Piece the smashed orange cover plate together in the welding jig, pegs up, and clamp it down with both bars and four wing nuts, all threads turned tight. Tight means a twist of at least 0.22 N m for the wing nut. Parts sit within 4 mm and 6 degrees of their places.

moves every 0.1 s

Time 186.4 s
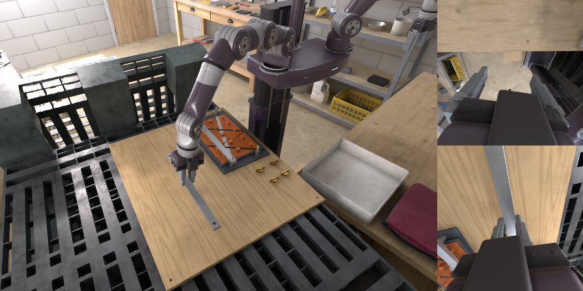C541 R469675404487599493414486451025e513571450 L731623562500600500413500451094e682522561

R505500500 B477561501
B478559500
B480554500
B484546499
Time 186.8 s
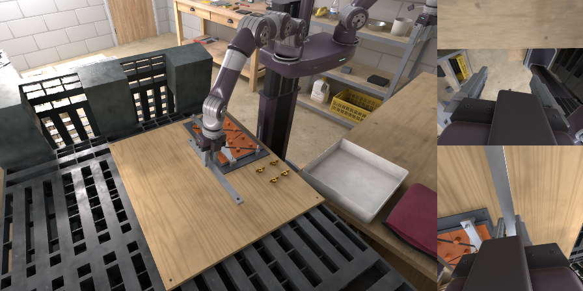C541 R488674425487599493414485451024e531573469 L750624584500600500413500451094e699523580

B487536499
R497505497 B491525500
B495512500
R501500497
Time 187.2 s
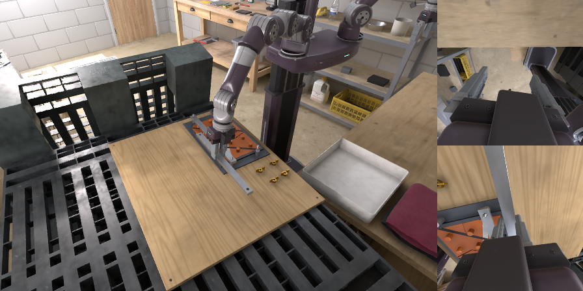C541 R495675434487599493414486451024e538575478 L756623592500600500413500451094e706522589

hold
hold
hold
hold
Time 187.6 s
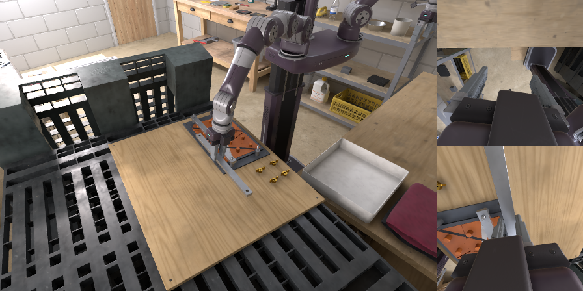C541 R494675433487599493414486451024e538574478 L756623591500600500413500451094e706522589

hold
hold
hold
hold
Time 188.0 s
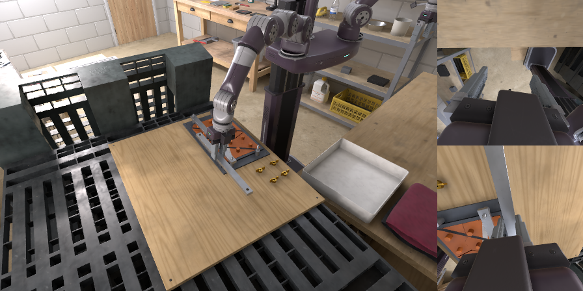C541 R494675433487599493414486451024e538574478 L756623592500600500413500451094e706522589

hold
R504498505
R505498510
R507499519
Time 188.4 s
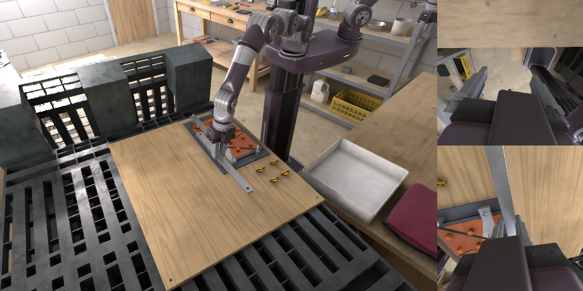C541 R495675435487599493414485451024e538572479 L756623591500600500413500451094e706522589

R509499527
R511499537
R513499546
R516499553
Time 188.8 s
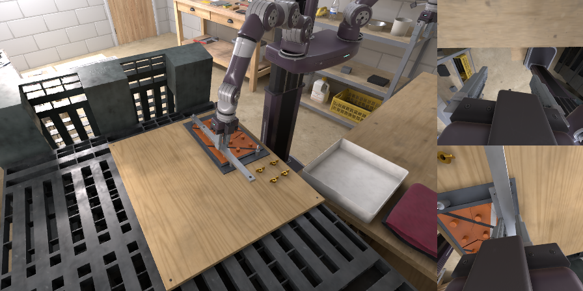C541 R499675449487599492414485451024e537563485 L756623591500600500413500451094e706522589

R518499557
R518500558500500499500
R518500558499500498500
R517500555
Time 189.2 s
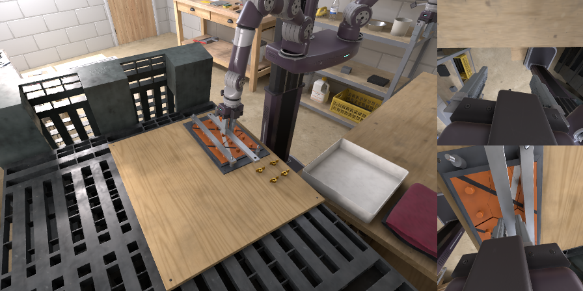C541 R507675473489599490414485451024e535553495 L756623592500600500413500451094e706522589

R516500549501501500500e485492520 Le490495499
R513500540e486496517
R511501532502500500500e486499515 Le491495501
R508500521
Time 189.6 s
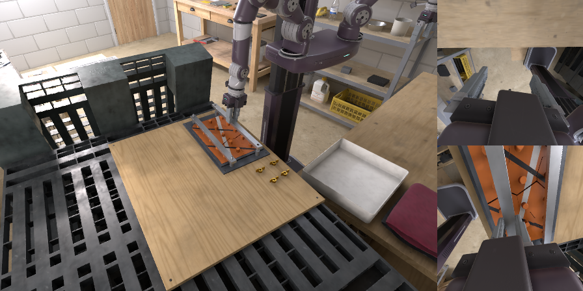C541 R512675491489599491414486451024e532550502 L756623592500600500413500451094e706522589

R506500512
R504500504
R503500500500501501500
R503500499
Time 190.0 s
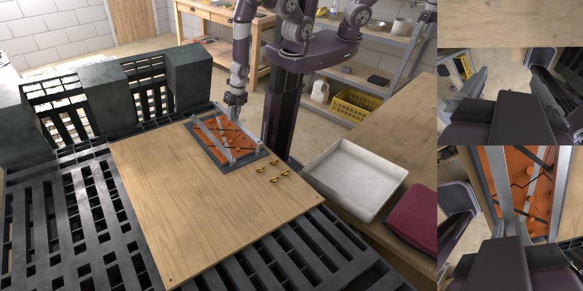C541 R513675495488599492414486451024e531549504 L756623592500600500413500451094e706522589

hold
hold
hold
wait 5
R504500497
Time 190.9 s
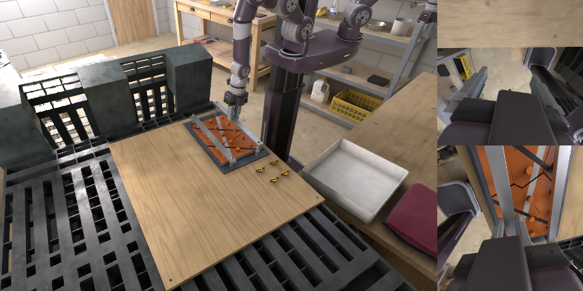C541 R513675495488599492414486451024e531549504 L756623592500600500413500451094e706522589

hold
R504500497
hold
hold
R502499499
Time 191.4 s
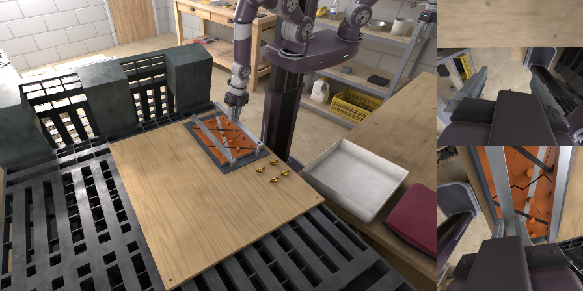C541 R513675494488599492414486451024e531550503 L756623592500600500413500451094e706522589

R501500499
R500502500500499500500
R499503501
R500503500
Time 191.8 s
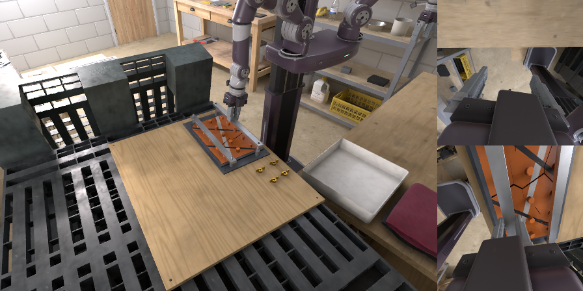C541 R512676495488599492414486450024e530551503 L756623592500600500413500451094e706522589

R502504499
R503505499500500501500
R503506499501500501500
R503506499
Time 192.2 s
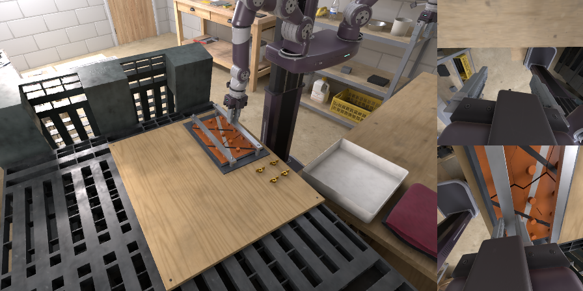C541 R512679495488599493414486451024e530553502 L756623592500600500413500451094e706522589

R502504499
R502502499
R502500499
hold
hold
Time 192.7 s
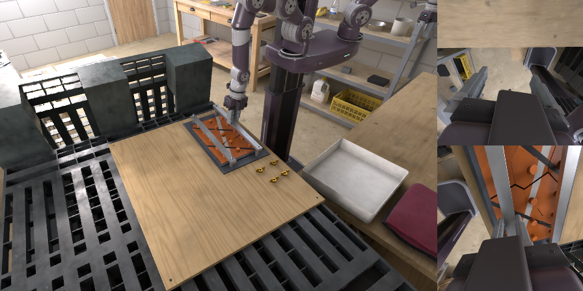C541 R512680495488599493414486451024e529554502 L756623592500600500413500451094e706522589

R502504499
R502508499
R502508499
R502505499
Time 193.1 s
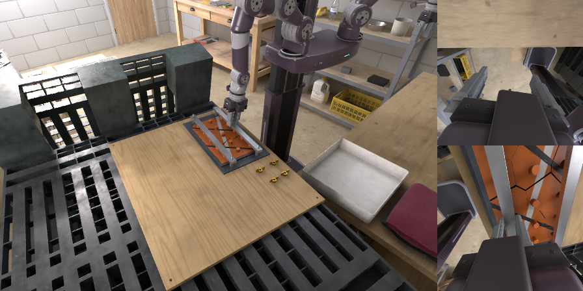C541 R512683494488599493414486451024e528557501 L756623592500600500413500451094e706522589

hold
R502501500
hold
hold
